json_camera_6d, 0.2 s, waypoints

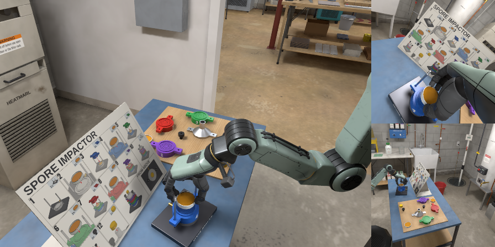R 2 211 783, -2 82 57, -97 -16 20, 48, tips 20 22 148, 31 90 150, 8 89 149, -13 52 67. Base. Camera 1520, 3 -82 -57
{"arm": {"position": [0.002, 0.211, 0.783], "rotation": [-0.257, 0.549, -0.795, -0.966, -0.162, 0.200], "gripper": 0.048, "thumb": [0.020, 0.022, 0.148], "index": [0.031, 0.090, 0.150], "middle": [0.008, 0.089, 0.149], "ring": [-0.013, 0.052, 0.067]}, "base": [0.000, 0.000, 0.000]}

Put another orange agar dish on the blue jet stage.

{"arm": {"position": [0.002, 0.224, 0.793], "rotation": [-0.257, 0.545, -0.798, -0.966, -0.167, 0.197], "gripper": 0.034, "thumb": [0.021, 0.032, 0.147], "index": [0.030, 0.084, 0.149], "middle": [0.008, 0.085, 0.148], "ring": [-0.013, 0.052, 0.067]}, "base": [0.000, 0.000, 0.000]}
